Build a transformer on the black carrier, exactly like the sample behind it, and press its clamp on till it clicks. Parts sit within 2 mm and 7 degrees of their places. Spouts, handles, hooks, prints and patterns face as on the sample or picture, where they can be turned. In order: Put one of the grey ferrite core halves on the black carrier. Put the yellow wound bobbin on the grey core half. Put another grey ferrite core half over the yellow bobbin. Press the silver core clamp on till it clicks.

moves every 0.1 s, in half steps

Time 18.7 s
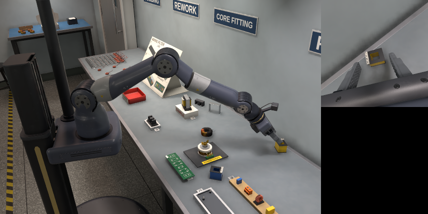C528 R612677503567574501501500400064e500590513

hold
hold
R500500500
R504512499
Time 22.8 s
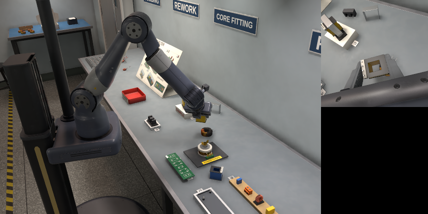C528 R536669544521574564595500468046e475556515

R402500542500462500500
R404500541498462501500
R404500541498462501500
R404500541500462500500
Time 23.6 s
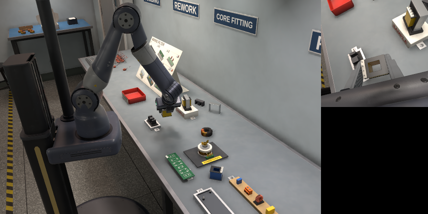C528 R494669562484574565597500524046e467549524

R414504535500468500500
R423510530500474500500
R450514518500486500500
R475516508
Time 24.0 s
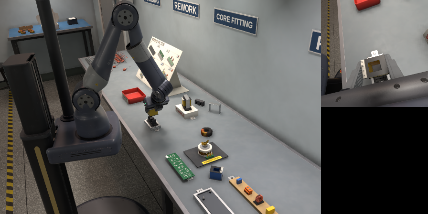C528 R479671569473574561591500541046e465548530

R491512502
hold
hold
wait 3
R502498499
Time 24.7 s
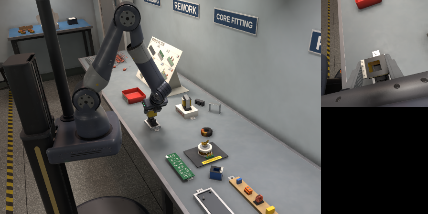C528 R478673569473574561591500541046e466549530

hold
R500500497
hold
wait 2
R500500500
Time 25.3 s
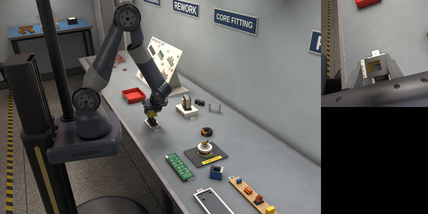C528 R478673569473574561591500541046e467549530

R500502500
R498506501
R498508501
R499510498
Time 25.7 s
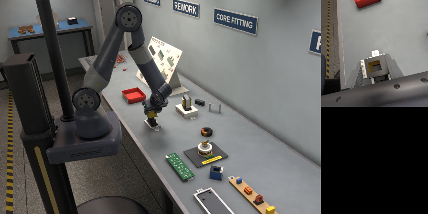C528 R478674569473574561591500541046e468550530

R500510497
R499510498
R499510498
R499510498
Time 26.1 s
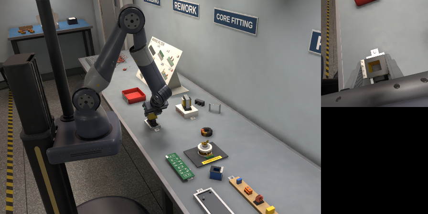C528 R478677569473574561591500541046e470552531

R499510498
R499510498
R499510498
R500510500
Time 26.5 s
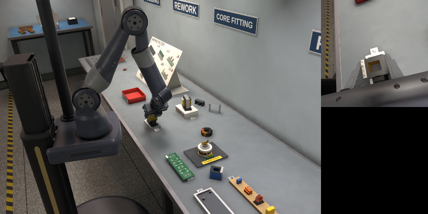C528 R478679569473574561591500541046e473554531

R500510500
R499510498
R499510498
R499498498
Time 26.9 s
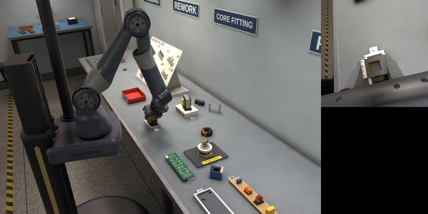C528 R478681569473574561591500541046e475555531

hold
hold
hold
hold
hold
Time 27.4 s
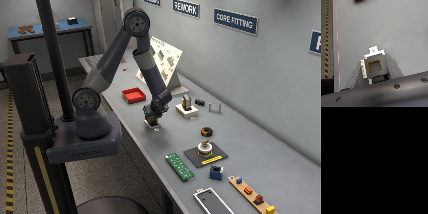C528 R478681569473574561591500541046e475555531

R500498500500500500515
R500500500
hold
hold
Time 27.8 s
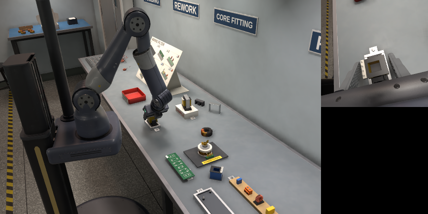C528 R478681569473574561591500541061e475555531

R499498498
R499490498
R499474498
R499448498
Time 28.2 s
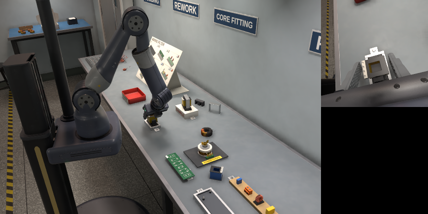C528 R478679569473574561591500541061e472553531

R499420498501500502512
R507410505500502500500
R520412515499504498500
R537438529493512498500
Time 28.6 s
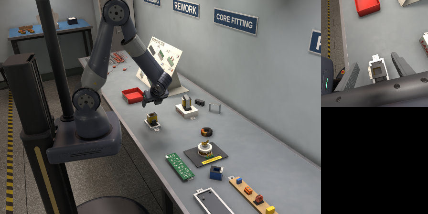C528 R480661571474575561592500540073e455543529

R557470541487522497500
R569492549483530496500
R572498549482532494500
R570500546482532494500
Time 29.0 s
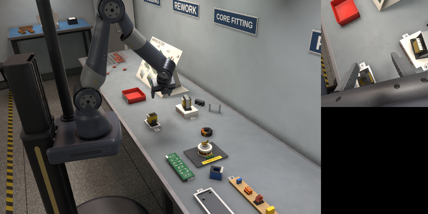C528 R494657580488582555598500521073e452542534

R571502548482534497500
R570502546482534500500
R570500546482534500500
R570500546480534501500
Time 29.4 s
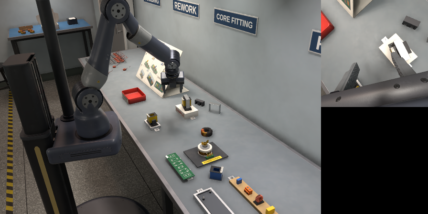C528 R510658591501590544600500496073e455544541

R566500544480532501500
R564500543481532503500
R566500544483534504500
R567502543481534505500
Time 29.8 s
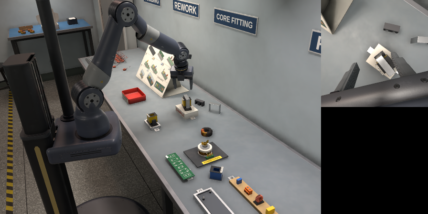C528 R524658601508595529596500473073e461550550

R564504543481534505500
R563512544482534507500
R560520541484532508500
R552536535485532510500
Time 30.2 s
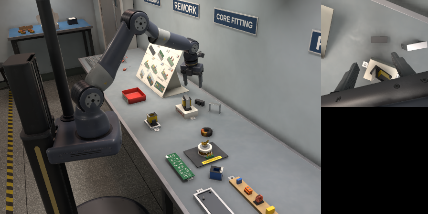C528 R538661611507599513587500450073e472563561

R543552529485532510500
R531564521486530512500
R517568512489526509500
R508558504494518505500
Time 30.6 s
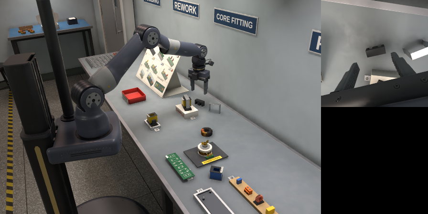C528 R546675616501600501573500432073e482581570

R503542500
R500522500
R497508497
hold
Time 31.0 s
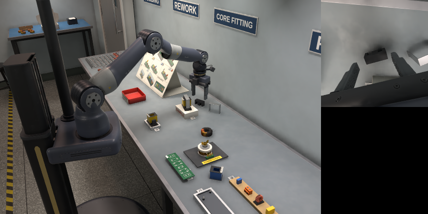C528 R546681616500600500571500430073e483585572

hold
hold
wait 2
R497496497
hold
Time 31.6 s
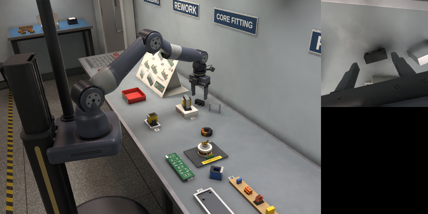C528 R546681616500600500571500430073e483585572

hold
hold
R499508496
R501518494
R501530494
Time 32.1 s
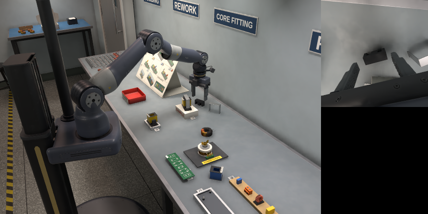C528 R546683615500600500571500430073e484586572

R501536494
R499532496
R500520497
R499508498
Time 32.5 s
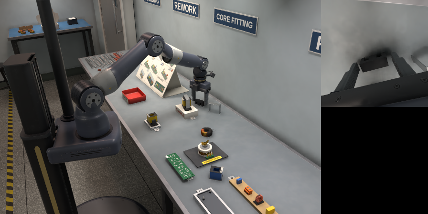C528 R546690615500600500571500430073e485589572

hold
hold
R497498497500500500460
R497498497500500500460
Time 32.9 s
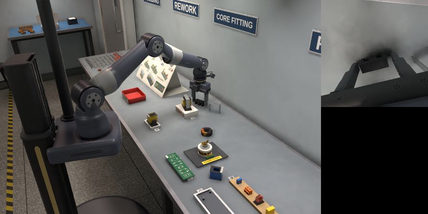C528 R546690615500600500571500430069e485589572

R499498498500500500460
R499498498500500500460
R499498498500500500490
R499498498500500500490
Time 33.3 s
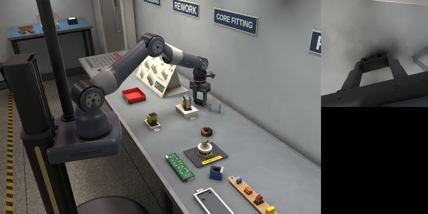C528 R546690615500600500571500430055e486589572

R499492498500500500490
R499478498
R497454497
R495428494500504500500
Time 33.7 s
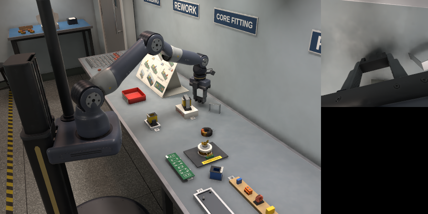C528 R546684615500600500571500430055e485587572

R487410487500508500500
R475402479500510500500
R459410469500512500500
R444426458500512500500
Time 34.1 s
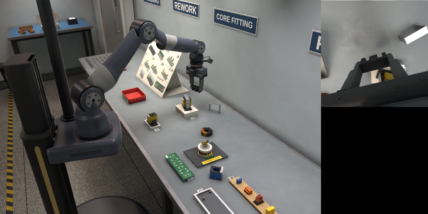C528 R540665610500600500565500424055e478572567

R430448447500512500500
R420472442500512500500
R418488439500512500500
R416494437498512501500
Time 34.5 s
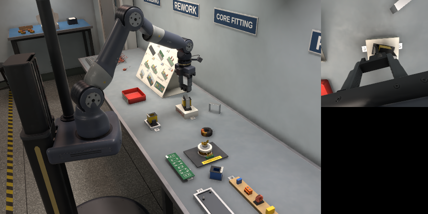C528 R523659598501600500558500419055e465556558

R415498435498512501500
R412498435501512502500
R416498437501510502500
R416498437498510501500
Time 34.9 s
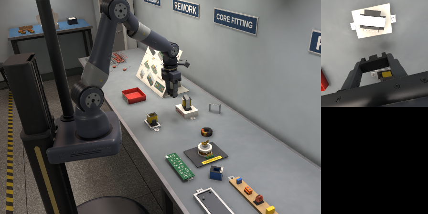C528 R505659584500600501551500414055e453545549

R416500437498512501500
R413500437500512500500
R418504439500510500500
R419510440498510501500
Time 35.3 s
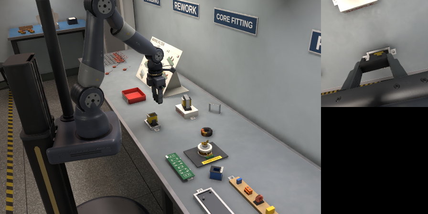C528 R486660571500600500544500410055e440539540

R436526452498508501500
R467550473
R491556492
R499546498
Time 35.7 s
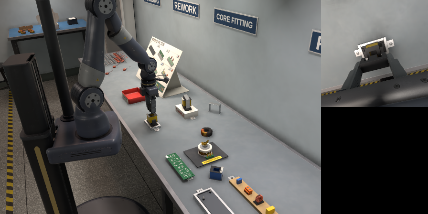C528 R480670566500600499541500409055e441539540

R500524500
R500508497
hold
hold
hold
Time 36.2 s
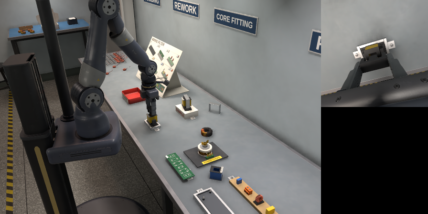C528 R480672566500600500541500409055e444540542

hold
hold
R500500500
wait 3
R500500500
R500502500
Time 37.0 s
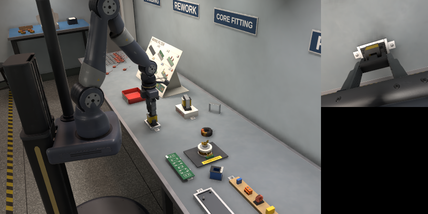C528 R480672566500600500541500409055e444540542

R500504500
R499508498
R499510498
R500510497
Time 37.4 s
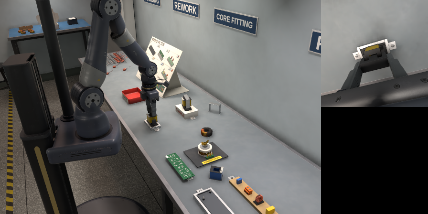C528 R480674566500600500541500409055e446541544

R500510497
R499510498
R499510498
R499510498
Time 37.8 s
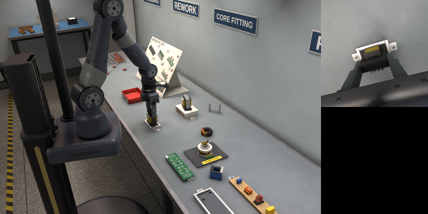C528 R480677566500600500541500409055e448542545

R499510498
R500510500
R500510500
R500508497
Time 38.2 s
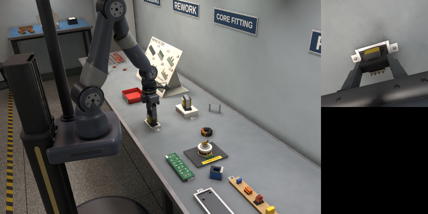C528 R480679566500600500541500409055e450543546

R499498498
hold
hold
hold
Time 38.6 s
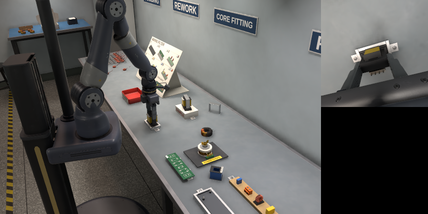C528 R480679566500600500541500409055e450543546

hold
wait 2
R497496497
hold
R499498498
